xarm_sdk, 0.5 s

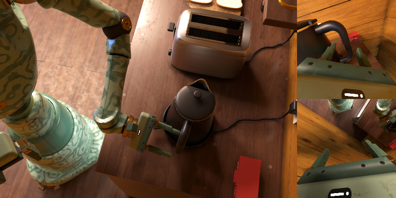R 410 24 437, 0 0 -100, 0 100 0, 110. L 484 387 130, 77 61 -18, 49 -75 -45, 64. Camera 645 218 1045, -33 19 -93, 53 85 -2
right.set_servo_cartesian([410.5, 24.1, 436.7, 180.0, 0.0, 180.0])
right.set_gripper_position(850)
left.set_servo_cartesian([484.3, 386.7, 130.1, -111.5, -60.9, -32.4])
left.set_gripper_position(496)

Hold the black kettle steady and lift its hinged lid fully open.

right.set_servo_cartesian([410.6, 24.1, 436.5, 179.9, -0.1, 180.0])
left.set_servo_cartesian([514.5, 411.1, 122.3, -112.2, -60.9, -32.0])
